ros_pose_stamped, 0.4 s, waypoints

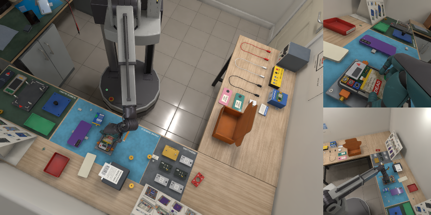R 723 -63 28, 32 -11 -94, -40 -92 -3, 22, tips 16 18 107, 17 78 106, 7 33 75, -8 29 68, -17 31 61. Base. Camera 1043 123 1272, -40 10 -91, 0 99 11
pose: {position: {x: 0.7231, y: -0.0627, z: 0.0275}, orientation: {x: 0.964, y: -0.204, z: 0.171, w: 0.022}}
gripper: {position: 0.0222}
thumb: {thumb_x: 0.0164, thumb_y: 0.0182, thumb_z: 0.1074}
index: {index_x: 0.0167, index_y: 0.0781, index_z: 0.1056}
middle: {middle_x: 0.0072, middle_y: 0.0328, middle_z: 0.0753}
ring: {ring_x: -0.0078, ring_y: 0.0294, ring_z: 0.0678}
little: {little_x: -0.0173, little_y: 0.0312, little_z: 0.0608}
base: {forward: 0.0000, left: 0.0000, turn_left: 0.000}

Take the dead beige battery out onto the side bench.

pose: {position: {x: 0.7226, y: -0.0632, z: 0.0300}, orientation: {x: 0.964, y: -0.205, z: 0.171, w: 0.023}}
gripper: {position: 0.0072}
thumb: {thumb_x: 0.0170, thumb_y: 0.0363, thumb_z: 0.1006}
index: {index_x: 0.0192, index_y: 0.0601, index_z: 0.0986}
middle: {middle_x: 0.0071, middle_y: 0.0327, middle_z: 0.0714}
ring: {ring_x: -0.0086, ring_y: 0.0293, ring_z: 0.0637}
little: {little_x: -0.0162, little_y: 0.0311, little_z: 0.0588}
base: {forward: 0.0001, left: -0.0002, turn_left: 0.000}
